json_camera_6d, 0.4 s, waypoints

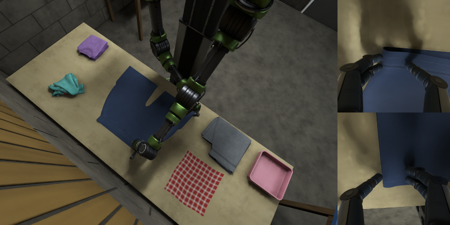R 156 0 1179, -8 35 93, -80 -58 15, 46, tips 0 -32 146, 12 31 146, -12 31 146. L -182 237 1061, -9 35 93, -80 -58 14, 45, tips 0 32 145, 12 -31 147, -12 -31 147. Base. Camera 1113, 8 -35 -93
{"right": {"position": [0.156, 0.000, 1.179], "rotation": [-0.595, 0.736, -0.323, -0.800, -0.581, 0.151], "gripper": 0.046, "thumb": [0.000, -0.032, 0.146], "index": [0.012, 0.031, 0.146], "middle": [-0.012, 0.031, 0.146]}, "left": {"position": [-0.182, 0.237, 1.061], "rotation": [-0.590, 0.737, -0.329, -0.803, -0.579, 0.143], "gripper": 0.045, "thumb": [0.000, 0.032, 0.145], "index": [0.012, -0.031, 0.147], "middle": [-0.012, -0.031, 0.147]}, "base": [0.000, 0.000, 0.000]}

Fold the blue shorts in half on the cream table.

{"right": {"position": [0.156, 0.002, 1.184], "rotation": [-0.595, 0.736, -0.323, -0.800, -0.581, 0.151], "gripper": 0.046, "thumb": [0.000, -0.032, 0.146], "index": [0.012, 0.030, 0.147], "middle": [-0.012, 0.030, 0.147]}, "left": {"position": [-0.182, 0.239, 1.066], "rotation": [-0.590, 0.737, -0.329, -0.803, -0.579, 0.143], "gripper": 0.045, "thumb": [0.000, 0.032, 0.145], "index": [0.012, -0.030, 0.147], "middle": [-0.012, -0.030, 0.147]}, "base": [0.000, 0.000, 0.000]}
